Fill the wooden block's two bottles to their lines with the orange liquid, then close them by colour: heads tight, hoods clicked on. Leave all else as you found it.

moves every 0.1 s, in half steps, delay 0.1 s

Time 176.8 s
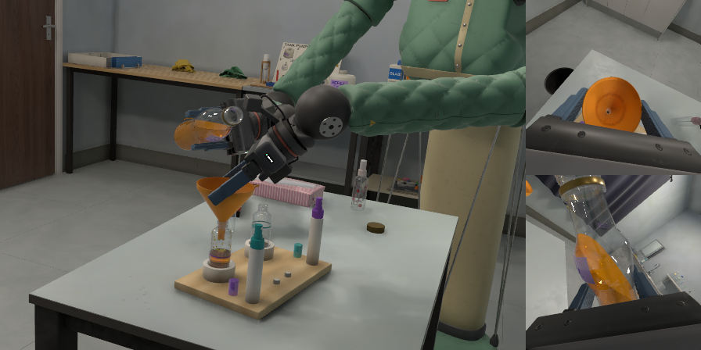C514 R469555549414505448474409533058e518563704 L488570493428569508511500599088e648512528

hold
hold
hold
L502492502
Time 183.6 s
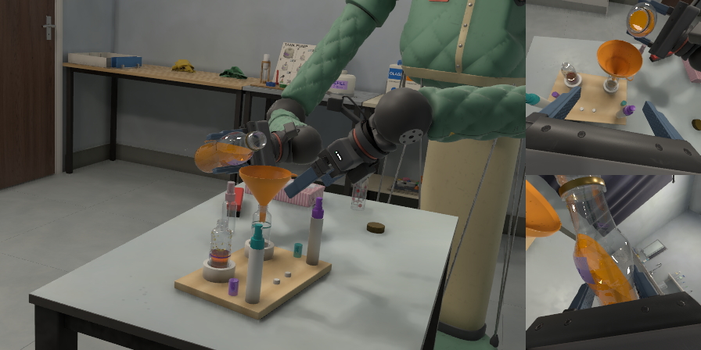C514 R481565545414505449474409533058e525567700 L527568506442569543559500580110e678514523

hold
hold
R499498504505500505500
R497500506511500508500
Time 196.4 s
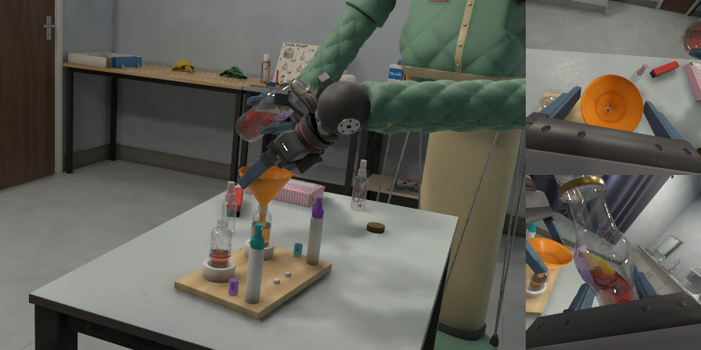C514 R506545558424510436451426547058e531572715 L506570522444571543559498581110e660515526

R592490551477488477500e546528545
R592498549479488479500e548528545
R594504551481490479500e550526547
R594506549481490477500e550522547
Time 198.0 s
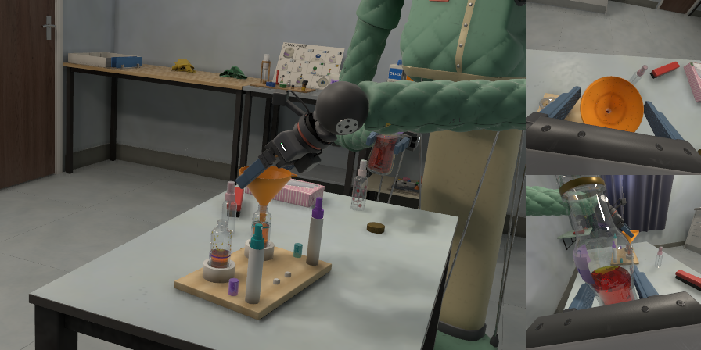C514 R579566596455514412411490544057e575583765 L505570522444571543559498581110e659515526

R556570530493490489500e526490544
R545572524495490491500
R534568519497492492500
R522562515499494494500
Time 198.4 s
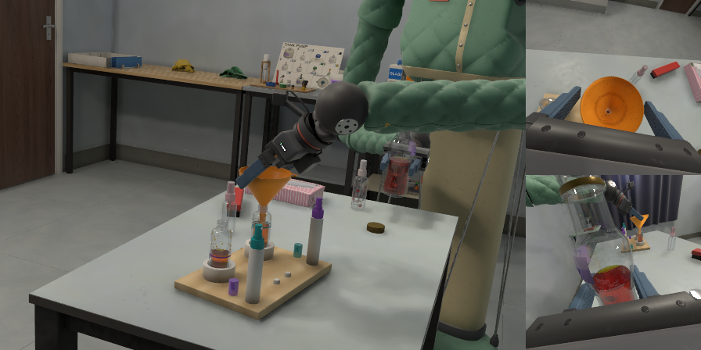C514 R589581601462514408408498538057e581581774 L505570522444571543559498581110e659515526

R513554510
R507542505
R503532505
R502520502
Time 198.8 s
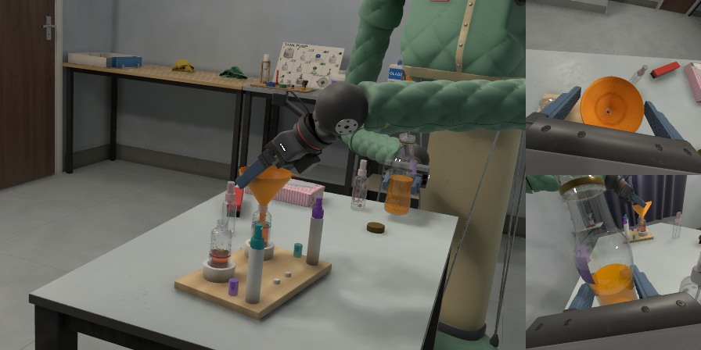C514 R591591602463514408407499537057e584581776 L505570522444571543559498581110e659515526

R500510502
R500504502
R500502502
R500500502498500500500
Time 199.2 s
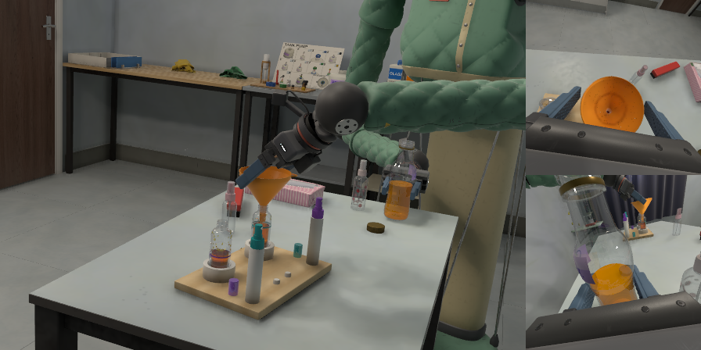C514 R591594602464514408407500537057e584581776 L505570522444571543559498581110e659515526

hold
hold
L500496502500500500476
hold
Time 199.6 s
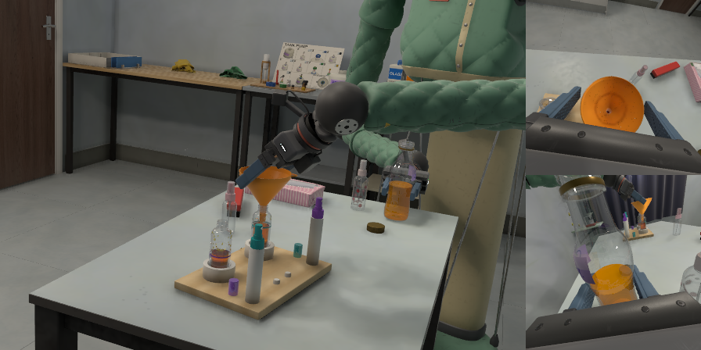C514 R591594602464513408407500537057e584581776 L505570522444571543559498581108e659515526

hold
hold
hold
hold
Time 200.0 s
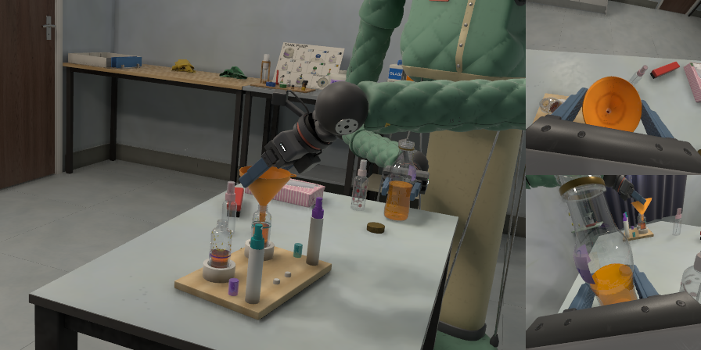C514 R591594602464513408407500537057e584581776 L505570522444571543559498581089e659515526

hold
hold
hold
R502498502
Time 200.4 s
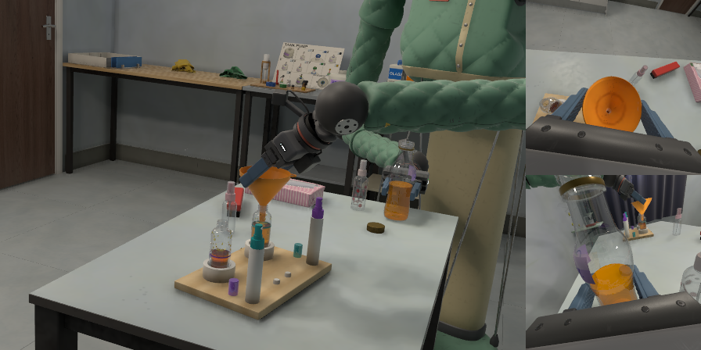C514 R591594602464513408407500537057e584581776 L505570522444571543559498581088e659515526

hold
hold
hold
L499494504
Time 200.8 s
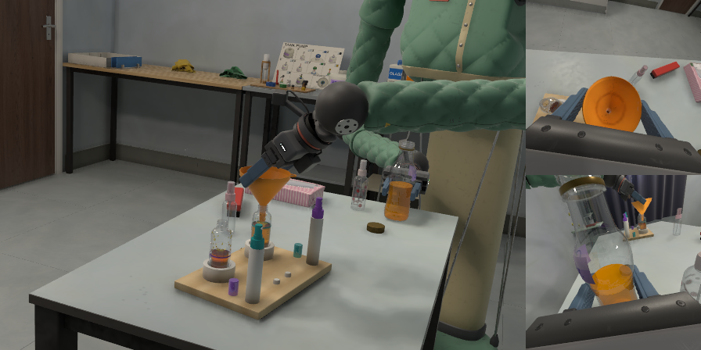C514 R591594602464513408407500537057e584581775 L505570522444571543559498581088e659515526

L499488504
L500478502
L500470502
L500460502
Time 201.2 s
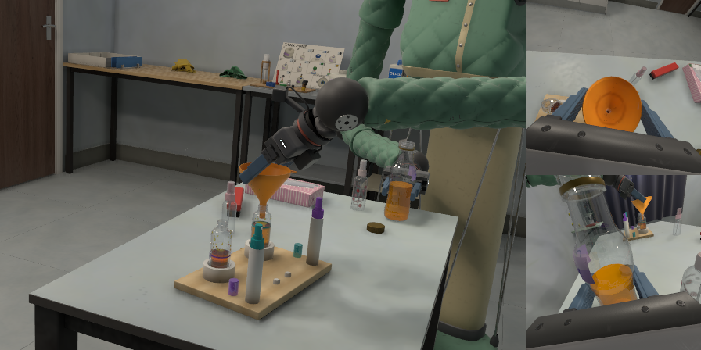C514 R591594602464513408407500537057e584581776 L505567522444571543559498581088e659514526

L499452504
L501450506502496498500
L505450511505488495500
L513458520512474489500e518478486
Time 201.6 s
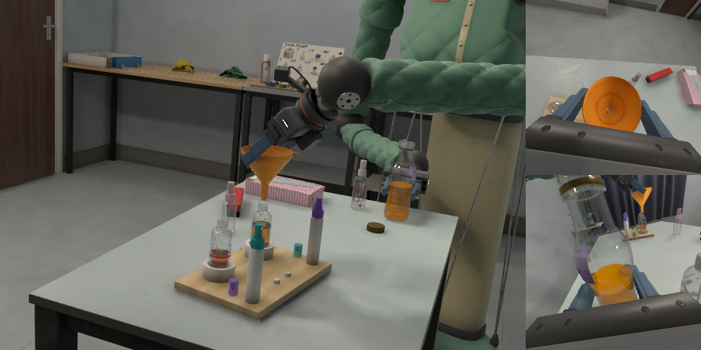C514 R591594602464513408407500537057e585581776 L506557522443571542556496583088e661510524

L520466533518462484500e528480486
L530484543523450479500e536484487
L534498549527444478500e538488489
L537508552530440476500
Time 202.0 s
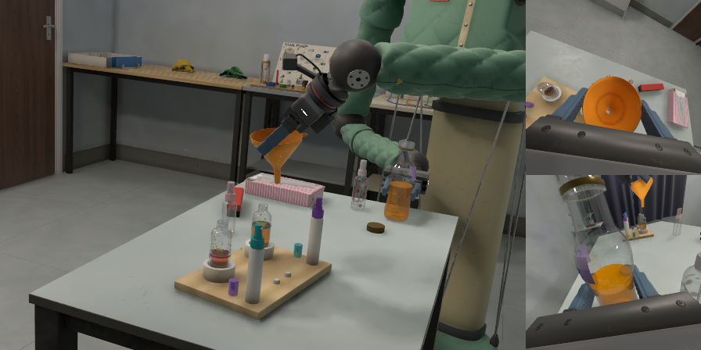C514 R591594602464513408407500537057e584581776 L511554530441573533524477594088e669506520

L535516551530438476500
L535522553530438474500
L537528552530438474500
L537530552530438474500
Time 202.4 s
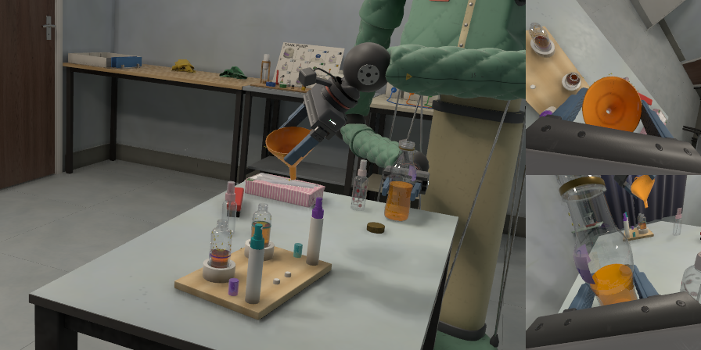C514 R591594602464513408407500537057e584581776 L518559540442578523477457588088e676506519

L537530552528440476500
L537532552528438476500
L538532548528440476500
L538536550530438474500e500530514
